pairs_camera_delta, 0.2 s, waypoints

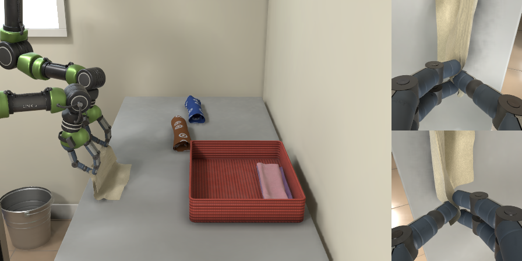R -325 121 1540, 41 85 33, 91 -38 -17, 0, tips 0 -8 146, 12 4 147, -12 6 148. L -325 41 1738, 41 85 32, -91 38 17, 0, tips 0 5 145, 12 -5 147, -12 -4 147. Base. Camera 1587, 0 -93 -37

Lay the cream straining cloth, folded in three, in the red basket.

R: position x=-17 y=+8 z=+3 rotation rx=+0.0 ry=-0.4 rz=+1.0 thumb thumb_x=+0 thumb_y=+30 thumb_z=-18 index index_x=+0 index_y=-23 index_z=-13 middle middle_x=+0 middle_y=-24 middle_z=-14 | L: position x=-18 y=+7 z=+4 rotation rx=+0.0 ry=-0.4 rz=+1.0 thumb thumb_x=+0 thumb_y=-28 thumb_z=-18 index index_x=+0 index_y=+24 index_z=-14 middle middle_x=+0 middle_y=+22 middle_z=-12 | base forward=+0 left=+0 turn_left=+0.0
